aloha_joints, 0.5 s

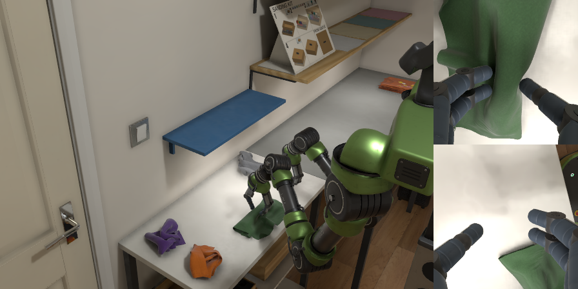R joints 4 8 120 -8 -89 -170, 531 -271 76, 0 0 -100, -96 29 0, 49, tips 0 -34 146, 12 33 147, -12 33 147. L joints -36 19 101 -24 -89 -145, 531 -48 52, -3 0 -100, 100 9 -3, 30, tips 0 24 145, 12 -23 147, -12 -23 147. Torso joints 545. Camera -189 1071 1093, 55 -67 -50, -76 -64 1
[-0.621, 0.325, 1.758, -0.422, -1.545, -2.536, 0.23, 0.000, 0.024, 0.145, 0.012, -0.023, 0.147, -0.012, -0.023, 0.147, 0.075, 0.138, 2.094, -0.141, -1.546, -2.973, 0.39, 0.000, -0.034, 0.146, 0.012, 0.033, 0.147, -0.012, 0.033, 0.147, 0.545]

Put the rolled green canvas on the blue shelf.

[-0.614, 0.325, 1.787, -0.418, -1.569, -2.554, 0.34, 0.000, 0.031, 0.145, 0.012, -0.030, 0.147, -0.012, -0.030, 0.147, 0.011, 0.132, 2.097, -0.134, -1.544, -2.979, 0.48, 0.000, -0.040, 0.146, 0.012, 0.038, 0.147, -0.012, 0.039, 0.147, 0.545]
